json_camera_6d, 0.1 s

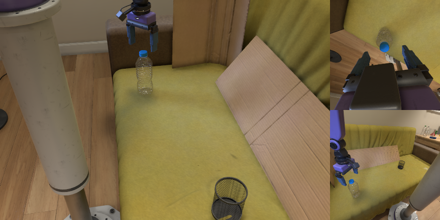R -83 -247 1120, 0 78 62, 81 36 -45, 94. Camera 721, 0 -78 -62
{"arm": {"position": [-0.083, -0.247, 1.120], "rotation": [0.580, -0.506, 0.639, 0.815, 0.361, -0.454], "gripper": 0.094}}

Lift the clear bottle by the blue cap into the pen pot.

{"arm": {"position": [-0.083, -0.230, 1.136], "rotation": [0.580, -0.506, 0.639, 0.815, 0.361, -0.454], "gripper": 0.094}}
